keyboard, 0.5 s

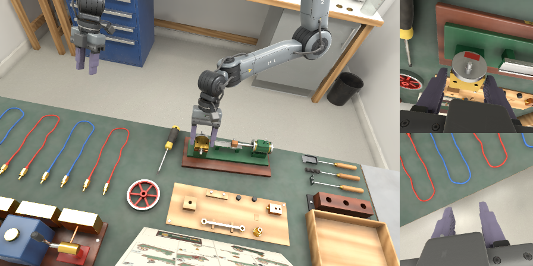R -315 567 674, -16 91 -39, -92 0 39, 40. L 98 681 486, -2 90 -43, 100 0 -5, 58. Base. Camera 768, 10 79 60, 99 -13 0

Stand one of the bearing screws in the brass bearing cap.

L> d1 r19 w9 x37
